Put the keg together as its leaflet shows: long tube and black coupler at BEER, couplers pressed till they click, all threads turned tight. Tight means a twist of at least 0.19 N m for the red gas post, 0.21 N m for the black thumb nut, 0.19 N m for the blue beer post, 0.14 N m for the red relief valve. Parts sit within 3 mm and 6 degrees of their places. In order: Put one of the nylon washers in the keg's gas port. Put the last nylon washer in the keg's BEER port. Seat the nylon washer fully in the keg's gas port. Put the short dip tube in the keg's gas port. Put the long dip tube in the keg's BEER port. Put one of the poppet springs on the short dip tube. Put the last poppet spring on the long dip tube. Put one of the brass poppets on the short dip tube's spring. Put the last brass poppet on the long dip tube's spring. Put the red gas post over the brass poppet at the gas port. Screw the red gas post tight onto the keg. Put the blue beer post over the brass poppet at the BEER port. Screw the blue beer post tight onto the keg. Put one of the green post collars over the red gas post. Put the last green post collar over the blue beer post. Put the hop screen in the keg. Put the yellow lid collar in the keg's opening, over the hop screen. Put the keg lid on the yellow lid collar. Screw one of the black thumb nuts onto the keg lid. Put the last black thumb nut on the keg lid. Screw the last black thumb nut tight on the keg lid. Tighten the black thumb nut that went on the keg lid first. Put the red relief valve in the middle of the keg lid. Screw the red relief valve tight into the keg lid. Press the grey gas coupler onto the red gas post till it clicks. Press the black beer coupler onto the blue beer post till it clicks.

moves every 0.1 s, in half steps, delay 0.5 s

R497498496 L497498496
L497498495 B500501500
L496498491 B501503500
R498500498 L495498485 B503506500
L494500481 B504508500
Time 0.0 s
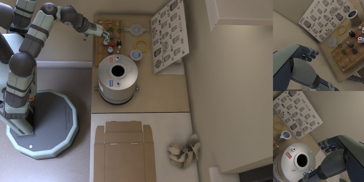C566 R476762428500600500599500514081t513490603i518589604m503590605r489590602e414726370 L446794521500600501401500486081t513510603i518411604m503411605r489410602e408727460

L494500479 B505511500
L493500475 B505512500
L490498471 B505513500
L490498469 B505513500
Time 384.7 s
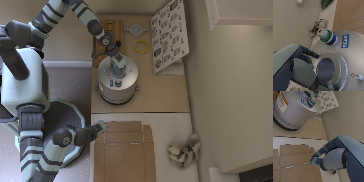C566 R482804333500600500574500567000t513537604i514546605m505537557r492535550e429775267 L504814418500600500420500560050t512505604i513420605m505464560r492466553e440756484

L498474500i500498499m500500501
L498468500m500500501
L496468501i500499500
L496478503
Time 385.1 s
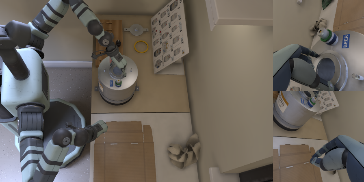C566 R482804333500600500574500567000t513537604i514546605m505537557r492535550e429775267 L504814418500600500419500559058t512509604i513414605m505464561r492466554e440756484

hold
hold
hold
L498500500
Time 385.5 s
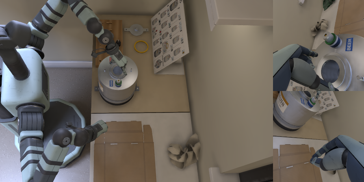C566 R482804333500600500574500567000t513537604i514546605m505537557r492535550e429775267 L504808418500600500419500559060t512511603i513413605m505464562r492466555e439753483

hold
hold
hold
hold
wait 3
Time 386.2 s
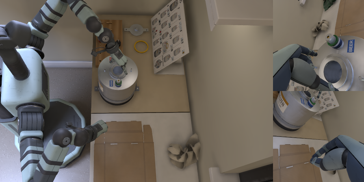C566 R482804333500600500574500567000t513537604i514546605m505537557r492535550e429775267 L504807418500600500419500559062t512511603i513411604m505464562r492466555e439753482

hold
L500478510t500496501i500503501
L505458525500498500500t500493502i500507502
L515460552t500491500i500510499
L524480577500496500500t500490495i500511494
L527506590t500489489i500510489
L527532590500498500500t500489487i500509488
L526550585500496500500t500491490i500509492
L524558579500496500500t501491495i501509496e500544531
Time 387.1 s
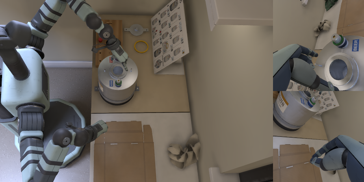C566 R482804332500600500574500567000t513537604i514546605m505537557r492535550e429775267 L506801423500600500419500558052t512505605i513418605m505464562r492466555e436751484

L524564575500496498500t501490498i501510499
L523568571500496498500t501489499i501508500
L522570569500496500500
L520572567500496500500t500498500i500501500
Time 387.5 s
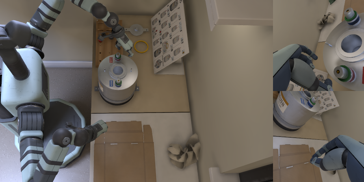C566 R483804333500600500574500567000t513537604i514546605m505537557r492535550e429775267 L512807442500600500417500556031t513491592i513432592m505464562r492466555e433756490

L520572565498496500500t500506500
L522572565498494498500t500506500i500501500
L522574567t500501500i500503500
L522572567500496500500t500496500
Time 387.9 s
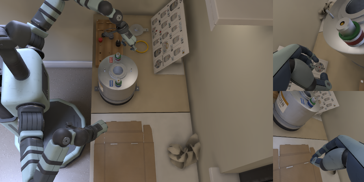C566 R482804333500600500574500567000t513537604i514546605m505537557r492535550e429775267 L517820457500600500416500554016t514481590i514441592m505464562r492466555e433764495

L522572565500496500500
L522574565500496498500t501495500
L522574565500496498500t500501500i500501500
L520574565500496500500t500501500i500501500
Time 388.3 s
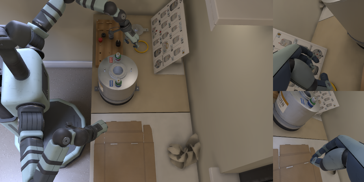C566 R482804333500600500574500567000t513537604i514546605m505537557r492535550e429775267 L522839473500600500414500551018t514483590i514443592m505464562r492466555e435774498

L518568559t500499500
L516562548t500499500
L510550531500498498500i500499500
L503538514t500499500
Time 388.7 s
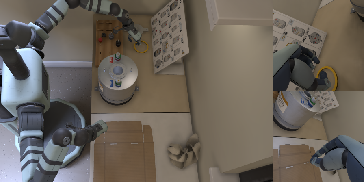C566 R482804333500600500574500567000t513537604i514546605m505537557r492535550e429775267 L527855488500600500412500548012t514478591i514444592m505464562r492466555e440783497

L499520504
hold
hold
hold
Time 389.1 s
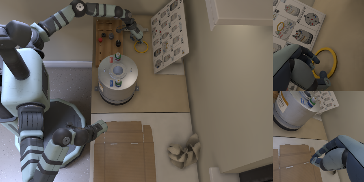C566 R483804333500600500574501567000t513537604i514546605m505537557r492535550e429775267 L530869499500600500412500547012t514478591i514445592m505464562r492466555e447794492

L498498500
hold
hold
hold
hold
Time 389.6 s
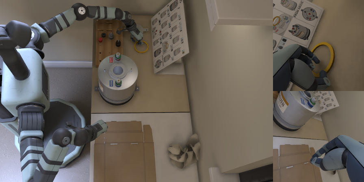C566 R482804333500600500574500567000t513537604i514546605m505537557r492535550e429775267 L530872500500600500412500547011t514478591i514444592m505464562r492466555e447797491

L498498498
L497498496
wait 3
L496506501
L493514504
L493516504
L495514505
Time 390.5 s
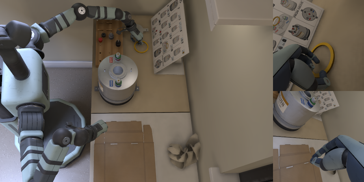C566 R482804333500600500574500567000t513537604i514546605m505537557r492535550e429775267 L530872499500600500412500547011t514477591i514444592m505464562r492466555e447796491

L498512500502500500500
L498508498
hold
L496500501
Li500501500
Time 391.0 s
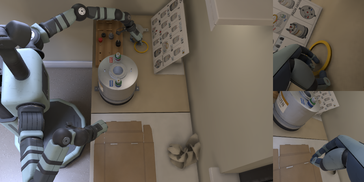C566 R482804333500600500574500567000t513537604i514546605m505537557r492535550e429775267 L529875500500600500411500547011t514477591i514444592m505464562r492466555e447799491

hold
hold
hold
Lt500497500i500503500
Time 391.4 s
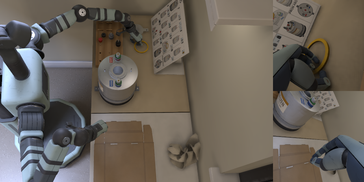C566 R482804333500600500574500567000t513537604i514546605m505537557r492535550e429775267 L529876500500600501412500547011t514477591i514444591m505464562r492466555e448799491

Lt501495500i501505500
L498500500500502500500
Li500505500
L498500498500502500500t500498500i500504501
Li500504501
L498500498500502500500t500498500i501505500
L496502501t500497500i501505500
L496502501500502500500t500496500i501505500
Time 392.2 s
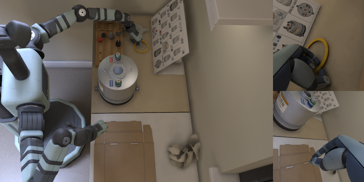C566 R482804333500600500574500567000t513537604i514546605m505537557r492535550e429775267 L529876500500600501412500547005t515474591i515448591m505464562r492466555e448800491

Lt500497498i500502498
L498502498500502502500t501491495i501507495m500500498r500500498
Lt502486491i503512491m500500497
Lt502485491i503513491r500500498
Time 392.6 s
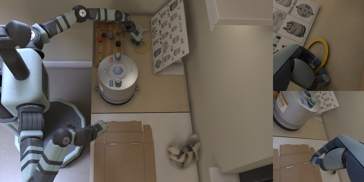C566 R482804333500600500574500567000t513537604i514546605m505537557r492535550e429775267 L530876500500600501412500548000t515471591i516454592m505464562r492466555e448800490

Li503514491m500500497r500500498
Lm500500497r500500498
L498492500r500500498
L496482499m500500497r500500498
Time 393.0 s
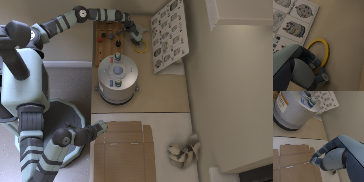C566 R482804333500600500574500567000t513537604i514546605m505537557r492535550e429775267 L529876500499600501413499550000t515470590i516455591m505464561r492466554e449800490

L495468497
L492454491t502485491m500500498r500500498
L488442482
L484434473i503515490m500499498r500499498
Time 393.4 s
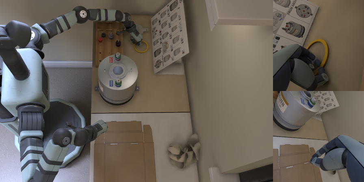C566 R482804333500600500574500567000t513537604i514546605m505537557r492535550e429775267 L530876500499600501413499550000t515470590i516455591m505464558r492466552e449800490

L481426465
L477418460
L477410456m500499499r500499499
L474404452500500500500e468448511
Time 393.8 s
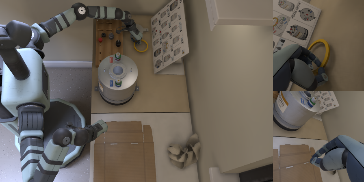C566 R483804333500600500574501567000t513537604i514546605m505537557r492535550e429775267 L529869499499600501413499549000t515470590i516455592m505464555r492466550e445792493

L474404452e469456508
L474404452500500500500
L475404450500498500500
L475404450
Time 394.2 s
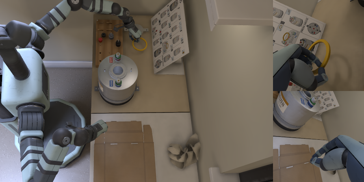C566 R482804333500600500574501567000t513537604i514546605m505537557r492535550e429775267 L525853491500600500413500549000t515470591i516455592m505463553r492465548e438779498

L473406450
L470408445500500502500
L469414439
L466422434502498500500
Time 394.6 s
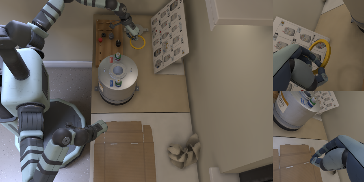C566 R482804333500600500574501567000t513537604i514546605m505537557r492535550e429775267 L521835482500600500413500549000t515470591i516455592m505462552r492464547e433771499

L462434424
L458446417e494472483
L455462411e501478484
L454482407
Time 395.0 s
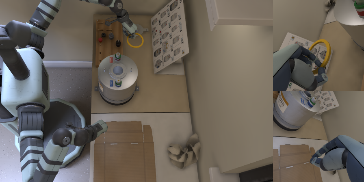C566 R482804333500600500574501567000t513537604i514546605m505537557r492535550e429775267 L516814470500600500412500548000t514470591i516455592m505462552r492464547e428761497

L452500406500498500500
L452518406
L459538419
L469558441
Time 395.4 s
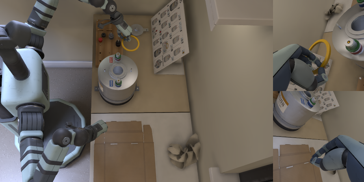C566 R482804333500600500574500567000t513537604i514546605m505537557r492535550e429775267 L508799454500600500412500548000t514470591i516455592m505462552r492464547e425753493

L481562465498500500500
L489556486
L495536497498500500500
hold
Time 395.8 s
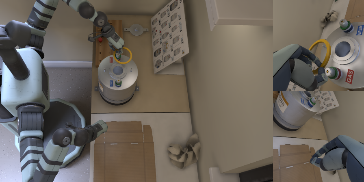C566 R482804333500600500574501567000t513537604i514546605m505537557r492535550e429775267 L499798433500600501412500547000t514470591i516455592m505462552r492464547e426748489

hold
L496498501
hold
hold
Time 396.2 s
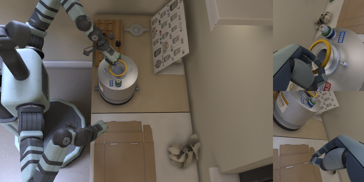C566 R483804333500600500574500567000t513537604i514546605m505537557r492535550e429775267 L494811423500600500412500547000t514470591i516455592m505462552r492464547e430750487

hold
hold
L498500502
L499500504
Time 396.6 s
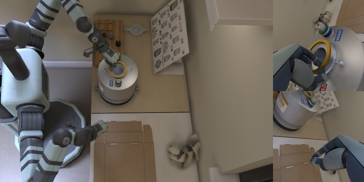C566 R482804333500600500574500567000t513537604i514546605m505537557r492535550e429775267 L494813423500600500412500547000t514470591i516455592m505462552r492464547e431751487

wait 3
L498500500498500498500
L500504498
L500506498497500496500e506514507
L500506500495500497500
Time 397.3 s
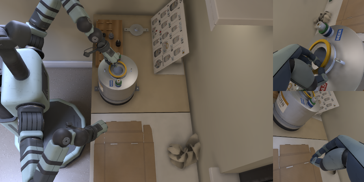C566 R482804333500600500574500567000t513537604i514546605m505537557r492535550e429775267 L494813423500600500412500547000t514470591i516455592m505462552r492464547e431751488

L500506500
L498506500
L498506500
hold
hold
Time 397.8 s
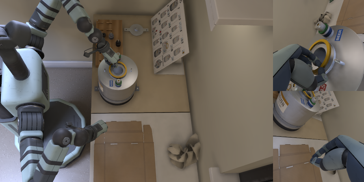C566 R482804333500600500574500567000t513537604i514546605m505537557r492535550e429775267 L495814423501600498412502547000t514470591i516455592m505462552r492464547e431752489

hold
L496500503500498500500t502492496i502508495
Lt500499500i500501500
L498500500500498500500t500501500i499499500
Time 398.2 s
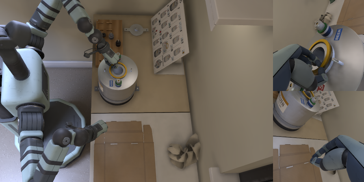C566 R482804333500600500574500567000t513537604i514546605m505537557r492535550e429775267 L495816423502600497412503547000t514470591i516455592m505462552r492464547e432754489

hold
L498498500500498500500t500501500i499499500
L498496500t500502500i499498500
L498486500t500506499i499494499
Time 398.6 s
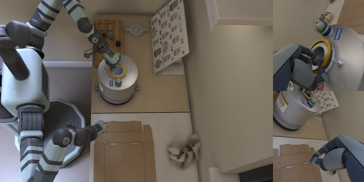C566 R482804333500600500574500567000t513537604i514546605m505537557r492535550e429775267 L495816423502600497411503546000t515470591i519455592m505462552r492464547e432754489

L498474502i498493499m500501504r500501504
L496468503t500502500i499495499m500500505
L496468501t500499501m500500505r500501504
L498480500t500498500m500500505r500501504
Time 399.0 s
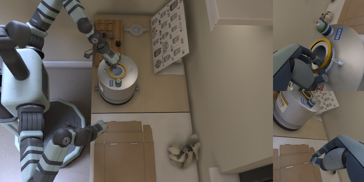C566 R482804333500600500574500567000t513537604i514546605m505537557r492535550e429775267 L495816423501600497411503545002t514472591i516453593m505462552r492464547e432754489

Lt500498500m500501504r500501504
Lm500501504
hold
L500498502i500501500
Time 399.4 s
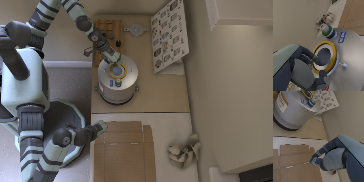C566 R482804333500600500574500567000t513537604i514546605m505537557r492535550e429775267 L495809423502600497411503545009t514476591i515447591m505462557r492465551e430751488

L517498503
L540498506502500500500
L565502507502500502500
L579508508502500502500
